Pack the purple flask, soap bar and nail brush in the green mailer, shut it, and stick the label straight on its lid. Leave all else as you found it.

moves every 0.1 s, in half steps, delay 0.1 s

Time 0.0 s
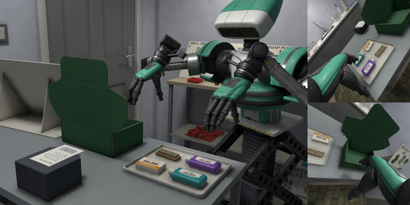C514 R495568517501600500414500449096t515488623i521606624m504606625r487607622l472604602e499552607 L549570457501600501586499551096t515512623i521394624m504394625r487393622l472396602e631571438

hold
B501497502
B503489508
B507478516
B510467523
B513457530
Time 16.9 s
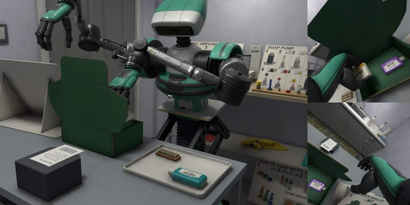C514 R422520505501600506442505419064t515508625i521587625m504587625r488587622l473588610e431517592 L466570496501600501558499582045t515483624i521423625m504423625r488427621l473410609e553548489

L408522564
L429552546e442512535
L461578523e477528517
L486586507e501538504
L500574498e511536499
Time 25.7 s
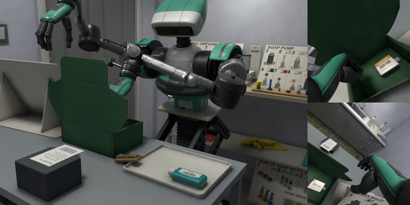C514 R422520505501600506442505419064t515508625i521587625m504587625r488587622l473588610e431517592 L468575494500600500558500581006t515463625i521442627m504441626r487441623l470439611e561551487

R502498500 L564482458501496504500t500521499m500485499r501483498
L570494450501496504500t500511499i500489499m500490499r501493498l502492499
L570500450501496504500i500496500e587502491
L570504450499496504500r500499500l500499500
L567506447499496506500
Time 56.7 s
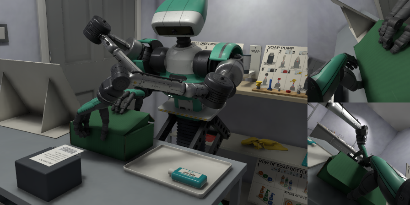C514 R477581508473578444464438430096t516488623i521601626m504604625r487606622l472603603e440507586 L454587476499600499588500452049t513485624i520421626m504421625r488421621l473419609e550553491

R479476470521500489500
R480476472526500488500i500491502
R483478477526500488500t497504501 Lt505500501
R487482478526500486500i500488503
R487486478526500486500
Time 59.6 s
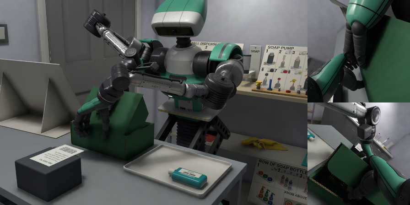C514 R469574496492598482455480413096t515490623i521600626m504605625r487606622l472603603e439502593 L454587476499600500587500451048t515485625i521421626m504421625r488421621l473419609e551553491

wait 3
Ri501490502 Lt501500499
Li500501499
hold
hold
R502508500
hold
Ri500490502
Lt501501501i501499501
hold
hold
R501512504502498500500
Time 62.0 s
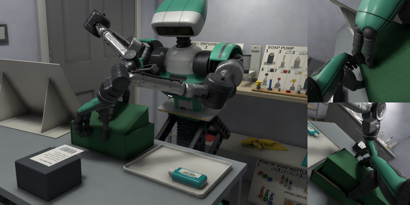C514 R470578498494599485457484411096t514490623i521600626m504605625r487606622l472603603e439502594 L454587476499600500587500451048t515485625i521422625m504421625r488421621l473419609e551553491

Lt501499499
Li500499500
Rt500504501
hold
Lt500501500
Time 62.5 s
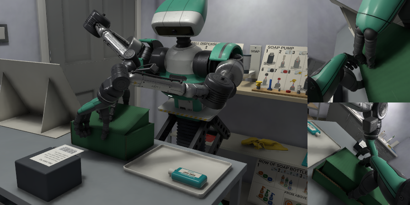C514 R471578499495599486458485411096t515489623i521600626m504605625r487606622l472603603e439502594 L454587476499600500587500451047t515484624i521422625m504421625r488421621l473419609e551553491

Li501499501
Ri500491501 Lt501501501
hold
Lt501501501
Rt500505501i499489503
Ri499488503 Li501501500
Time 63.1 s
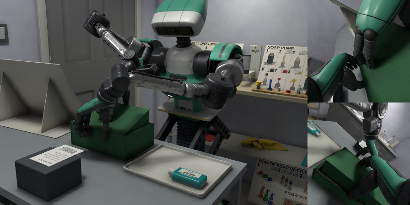C514 R471578499495599486458485411096t515489623i521600625m504605625r487606622l472603603e439502594 L454587476499600500587500451049t515485625i521421626m504421625r488421621l473419609e551553491

Ri500490502
hold
Rt500504501i500492501
Li500501500
Ri500491502 Lt501500499
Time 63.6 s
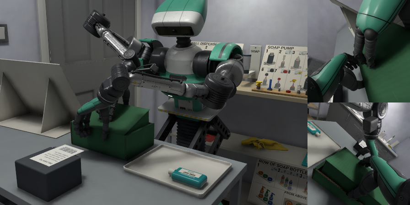C514 R471578499495599486458485411096t515489623i521600626m504605625r487606622l472603603e439502594 L454587476499600500587500451049t515485625i521421626m504421625r488421621l473419609e551553491

Ri500490502
hold
Rt500505501
Ri499490502
Li500501499
hold
Lt501500501
hold
Li501499500
hold
Li501499501
Ri500490502
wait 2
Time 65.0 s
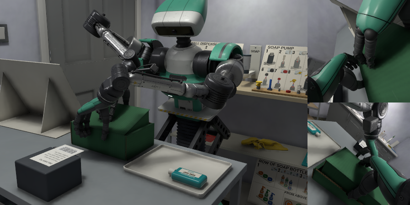C514 R471578499495599486458485411096t515489623i521600626m504605625r487606622l472603603e439502594 L454587476499600500587500451048t515485625i521421626m504421625r488421621l473419609e551553491

Li500501500
hold
hold
hold
Rt499504501 Lt500500499
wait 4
Rt500505501
hold
Lt501501500i500501499
Lt501501501
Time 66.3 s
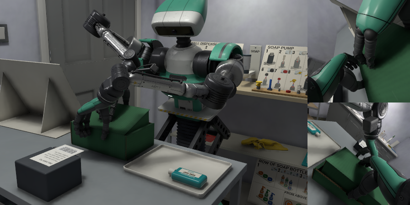C514 R471578499495599486458485411096t515490623i521600626m504605625r487606622l472603603e439502594 L454587476499600500587500451048t515485624i521423625m504421625r488421621l473419609e551553491

hold
Li501500500
Rt499505501
hold
Lt501500500i500499501
hold
Lt501499500
hold
hold
Li501501500
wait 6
Li500501499
hold
hold
R504492507502500499500 Lt501501499i500498500m500499500r500498500l499498500
R510474517502500500500 Lt501502499
R521462530504500499500 Li500498500m500499500r500499500
R529462540509500496500t500499500i500498500 L500498500t500501500
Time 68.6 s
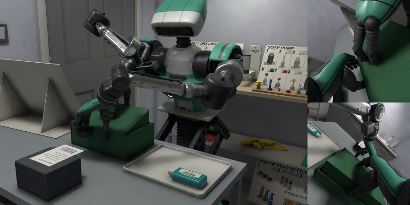C514 R472574502495599487457486411089t515494624i521591628m504605625r487606622l472603603e439500597 L454587476500600500587500451051t516486624i521420625m504420625r487419621l472417609e551553491

R534466546514500493500t500496500i500510498
R534478548514500493500i500513498 L500494498500498500500
R527500540510498494500t501498500i500510498e505488514 L502472492499492504500
R521522530i500504499e503496503 L502446484498484510500
R516536520502500499500 L503430478496476516500
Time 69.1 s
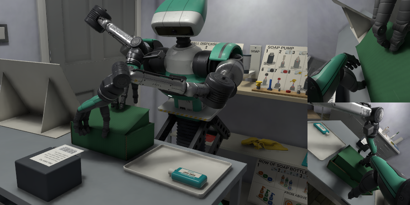C514 R479571512499600495457495410096t515490623i521603625m504605625r487606622l472603603e439497601 L454583475498600499589502455051t516487624i521420625m504420625r487419621l472417609e551552490

R511542513 L506432477498472518500
R504540507502500500500 L504446476497470520500
R503534505 L502462476495468519500
R501528502m500498501 L501478478495468519500
R501524502 L501484480495468519500
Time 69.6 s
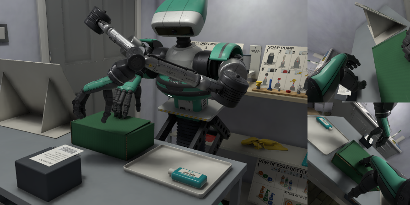C514 R481580515499600496457496410096t515489623i521604625m504607625r487606622l472603603e439499598 L454569468481598492597517482051t516487624i521420625m504420625r487419621l472417609e563551486

R500514500m500497501 L501490480497468520500e541504492
R500508502 L501492480495468519500e536504495
R500494500m501496501 L499494479495470519500e532508496
R498476501 L499494481495470519500
R489458501 L499494481497468520500
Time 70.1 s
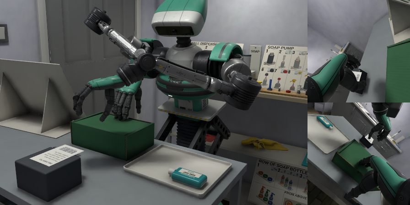C514 R481580515499600496457496410096t515489623i521604625m504604626r487606622l472603603e439499598 L454567462469593481594533508051t516487624i521420625m504420625r487419621l472417609e572553485

R478450505502500499500m500501500 L500490482495468519500
R454460501506498493500e481502543 L500492484495470519500
R428472492509498490500 L498496483495470519500
R411480486511500488500 L496500483495468519500
R409486486511500488500 L494506482496468517500
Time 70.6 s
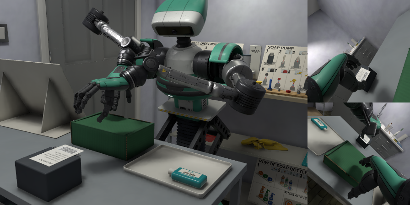C514 R468570514505600502458504409096t515489623i521604625m504604626r487606622l472603603e434501608 L454565457461586467581549531051t516487624i521420625m504420625r487419621l472417609e574557486

R411486486511498488500 L494508484497468520500
R413486485511498488500 L493510486495468519500
R413486485511498488500 L493518488495468519500
R413486485509498490500e491518496 L491522485495468519500
R423488487508498492500 L489528487495468519500
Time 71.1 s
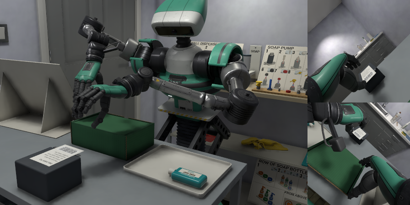C514 R445567510515598512460517410096t515489623i521604625m504604626r487606622l472603603e429508610 L452568452458577452560563550051t516487624i521420625m504420625r487419621l472417609e570567489

R438490491508500492500 L488528489496468517500e468532519
R464494495 L492524492496472516500
L494518492495478513500
L497510497
L500504500500496502500
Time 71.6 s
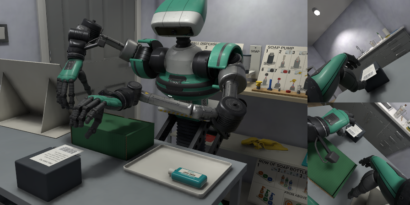C514 R437566509519597515461522411096t515489623i521604625m504604626r487606622l472603603e428510608 L450574450460570441540571558051t516487624i521420625m504420625r487419621l472417609e563574493

hold
L500500500
Rt500506501i500497501m500498500r500498500l500498501 L498502500t499497500i500503500m500502500r500503500l500502500
R502502499t500511501i500492501m500493500r500492500l501494503 L492512492t499495500i500505500m500505500r500505500l500504500
R502502499502498500500t499514501i500489501m500489500r500489500l501492504 L485524484r500505500l500504500
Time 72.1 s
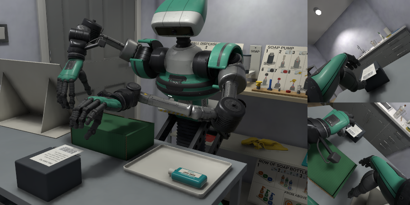C514 R437566508519597515461522411090t516496625i521600626m504601626r487602622l472601604e428510608 L449575449460570441540571558046t515484624i521423625m504422625r487422621l472419609e563574493

Rt499511500i500490500m500489500r500489500 L483530477t500496500i500504500m500505500r500505500l500504500
Rt500510499i500491499m500489499r500489500l500493503 L483530477t500497500i500504500m500505500r500505500l500504500
Rt500511500i500491500m500488500r500489500l500490503 L484528480t500497500m500505500r500505500l500505500
Rt500506500i501490500m500488500r500489500l500489502 L486526482t500497500i500503500m500505500r500504500l500505500
Rt500504500i501490500m499495500r500490500l500489500 L491516487t500497500i500503500m500504500r500504500l500505500
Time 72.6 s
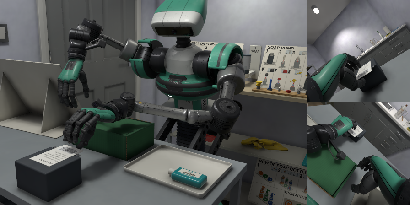C514 R437566508518597516462522410055t515513625i521583626m505582625r487583622l473585610e428510608 L445582444460571441540571558034t515479624i521428625m504430625r488430621l472427609e559575495

Rt500503500i500496500m499495500r500495500l500497500 Lt500497500i500503500m500504500r500504500l500505500
Ri500497500m500497500r500497500l500497500 L502498500500500500500t500497500i500503500m500505500r500504500l500505500
Rt500500499m500499500 L502498500t500496500i500503500r500504500l500505500
Rt500505499i500495499m500499499 Li500503500m500505500r500504500l500506500
Rt500501500i500499500m500499500 Lt500496500i500503500m500505500r500504500l500506500
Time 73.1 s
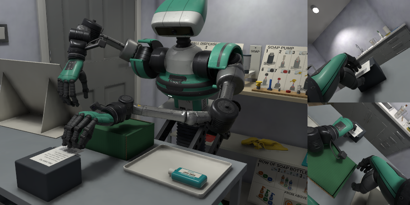C514 R437566508519597516462522410046t515516624i521576625m504578625r488577622l473579609e428510608 L444583443460571441540571558024t515474624i521433625m504437625r488436621l472435609e558575495

Rt500501501i500501500 Lt500496500i500503500m500505500r500504500l500506500
Lt500496500i500503500m500505500r500504500l500506500
Lt500496500i500503500m500505500r500504500l500506500
Lt500496500i500503500m500505500r500504500l500506500
Lt500496500i500503500m500505500r500505500
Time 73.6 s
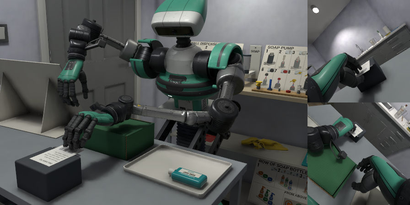C514 R437566508519597516462522410045t515517625i521577625m504577625r488577622l473579609e428510608 L444583443460571441540571558011t515468624i521438625m504445625r488443621l472445610e558575495

Lt500496500i500503500m500504500r500505500
Lt500495500i500503500m500500499r500505500
Lt500499500i500503500m500500499
Li500503501
L500498498i500503501
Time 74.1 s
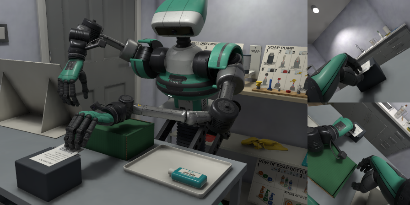C514 R437566508519597516462522410045t515517625i521577625m504577625r488577622l473579609e428510608 L444583443460571441540571558008t515467625i521442625m504446625r488449621l472447609e558575495

L499482498i500505500
L497462495t500498500i500505500r500501500l500501500
L497450495t500493499i500503499m500501500r500502500l500502500e492474490
L497444497t500490497i500503498m500502499
L497428497t501489496i500503497m500503498
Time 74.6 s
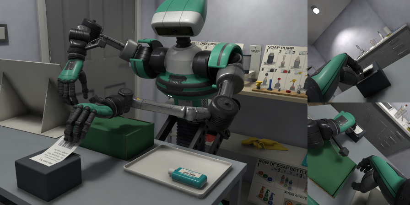C514 R437566508519597516462523410045t515517625i521577625m504577625r488577622l473579609e428510608 L444574442460571441540571558000t515462624i521448625m504447625r487451621l472448610e557571494

L497416497m500502499
L499418496i499505498m500503499r500501500l500501500
L499432498e490466491
L499460498
hold
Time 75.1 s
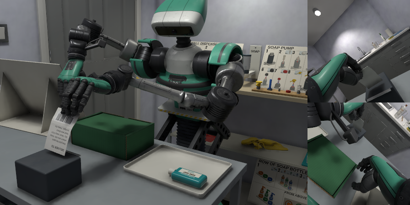C514 R437566508519597516462522410045t515517625i521577625m504577625r488577622l473579609e428510608 L443557441460571441540571558000t516460623i520448624m504449624r488452621l472450609e554563492

hold
hold
Rt500506500i500494500m500494500r500494500l500496500 L515498532498500501500
Rt500512500i500489500m500489500r500488500l500490500 L527496564
Rt500512500i500488500m500488500r500487500l500490500 L536496585495500503500
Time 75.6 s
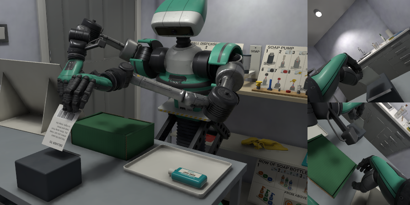C514 R437566508519597516462523410033t515523625i521571626m504571626r487571622l473574610e428510608 L445556447460570441540571558000t515460623i520448624m504449624r488452621l472450609e557566491

Rt500512500i500487500m500487500r500487500l500489500 L539496590495498503500e529520499
Rt500503499i500498500m500499500r500494500l500492500 L542498595495498503500e525518498
Rt501508498i500495499m500498499r500495499l500493500 L540498595495500503500e518516500
Rt500504500i500496500m500496500 L540500595495500503500e514518503
Rt500502500i500497500m500497500 L540496595495498503500e506516508
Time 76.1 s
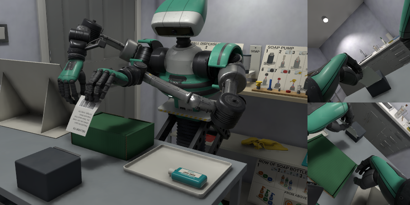C514 R437566508519597516462523410009t516536624i521559625m504561625r487558621l472561610e428510608 L455555471458565437537576554000t515460623i520448624m504449624r488452621l472450609e563571492

Rt500505498i499496498m500497499 L542496597495498503500e500516508
Rt499500500i500499500m500499500 L540498595e494514509
Rt500503500i500497500m500498500 L536500585496500501500e490514508
Rt500506498i500496499m500498499 L532498572e487510509
Rt500499501i500501500m500499500 L520500544e490506506
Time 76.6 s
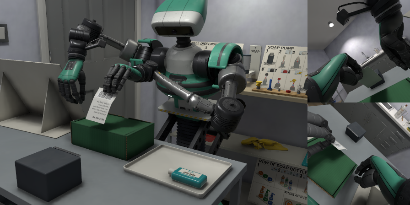C514 R437566508519597516462523410001t515540623i521554625m504557625r487558621l472560610e428510608 L465554493456562435535579551000t515460623i520448624m504449624r488452621l472450609e562574494

L508498518500498500500
Rm500501501
hold
L500502500
L503514505496504499500t500494498
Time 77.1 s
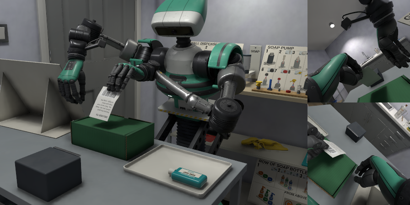C514 R437566508519597516462523410006t515536625i521557625m504557625r487558621l472560610e428510608 L465554495457562434534579551000t515460623i520448624m504449624r488452621l472450609e561575494

L506528510495506497500
L509534513495506497500
R502500499 L511534515497506495500
R516506485 L514530518
R532512471 L516528520503500497500
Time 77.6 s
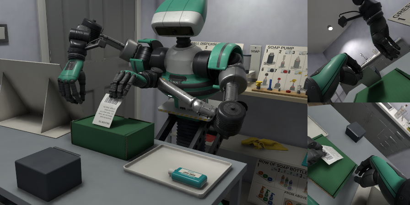C514 R438567507519597516462522410006t515536625i521557625m504558625r487558621l472560610e428510607 L468562499456561434539579547000t515460623i520448624m504449624r488452621l472450609e566578494

R540514463 L516528520505500497500e505508503
R543514461500502500500 L512530517505500497500
R543514459 L511532515505500495500
R543516459 L509534515505500495500
R543516461 L506534510505500497500
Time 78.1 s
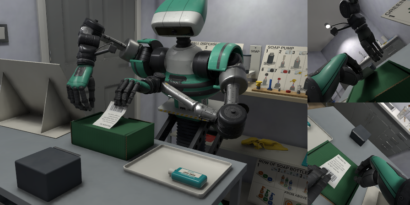C514 R449571497519597517461523411006t515536625i521557625m504558625r487558621l472560610e433510595 L471570503458565437542576550000t515460623i520448624m504449624r488452621l472450609e568581496

R543514461e525496459 L503532505505500497500
R540514463 L501520502
R535512467 L501508502
R521508481
hold
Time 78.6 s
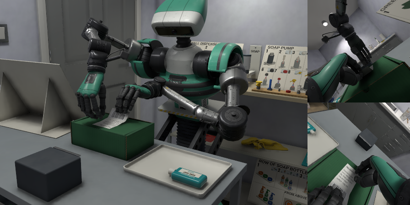C514 R458574489519597517461523411006t515536625i521557625m504558625r487558621l472560610e438510586 L471575504458567438543574552000t515460623i520448624m504449624r488452621l472450609e569583497

hold
hold
hold
R515504491 Lt500496499i500504499
R525510483 Lt500499500i500501500m500501500
